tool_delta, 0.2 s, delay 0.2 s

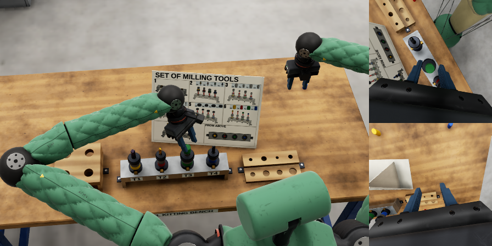R 415 1374 1132, 0 100 0, 99 0 13, 47. L 13 1402 892, 28 93 -23, -62 0 -78, 41. Base. Camera 2426, 0 82 57, 100 0 0

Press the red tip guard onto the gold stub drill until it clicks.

R500500500500500500500 L561468524516493453500 B500500500
